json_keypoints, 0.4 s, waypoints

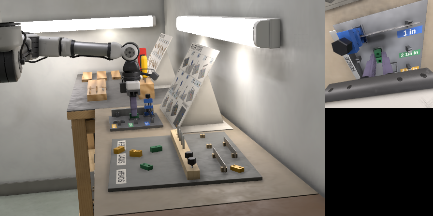R 620 352 38, 0 0 -100, 0 -100 0, 16. Base. Camera 511 -1314 404, 12 97 -21, 99 -14 -5
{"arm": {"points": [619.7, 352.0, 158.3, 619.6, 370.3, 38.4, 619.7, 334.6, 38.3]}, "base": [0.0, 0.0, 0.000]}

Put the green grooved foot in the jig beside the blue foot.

{"arm": {"points": [619.9, 352.0, 152.5, 620.1, 361.7, 32.5, 619.9, 341.7, 32.5]}, "base": [0.0, -0.1, 0.000]}
